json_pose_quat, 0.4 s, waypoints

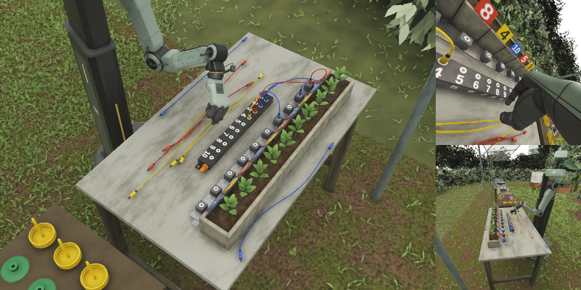R 146 -489 906, -39 7 -92, -20 -98 1, 8, tips 20 37 149, 21 75 150, 8 52 90, -13 48 80. Base. Camera -545 -1541 2270, 36 52 -77, 83 -56 0
{"arm": {"position": [0.146, -0.489, 0.906], "rotation": [0.017, -0.975, 0.101, 0.200], "gripper": 0.008, "thumb": [0.020, 0.037, 0.149], "index": [0.021, 0.075, 0.150], "middle": [0.008, 0.052, 0.090], "ring": [-0.013, 0.048, 0.080]}, "base": [0.000, 0.000, 0.000]}

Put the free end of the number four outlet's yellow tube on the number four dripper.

{"arm": {"position": [0.078, -0.506, 0.891], "rotation": [-0.046, -0.931, -0.094, 0.348], "thumb": [0.020, 0.036, 0.149], "index": [0.021, 0.076, 0.150], "ring": [-0.013, 0.048, 0.079]}}
